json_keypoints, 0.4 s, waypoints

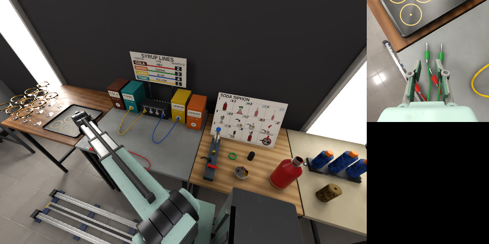R 770 -379 87, 45 -25 -86, -48 -87 0, 33. Base. Head -73 45. Camera -21 92 857, 21 -68 -71, -96 -29 0
{"arm": {"points": [716.0, -349.1, 189.8, 782.6, -356.3, 86.8, 757.0, -402.5, 87.0]}, "base": [0.0, 0.0, 0.000], "head": [-1.277, 0.784]}

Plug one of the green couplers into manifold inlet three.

{"arm": {"points": [740.6, -358.8, 122.6, 807.3, -366.5, 19.8, 781.5, -412.5, 20.0]}, "base": [0.2, 0.0, 0.000], "head": [-1.275, 0.783]}
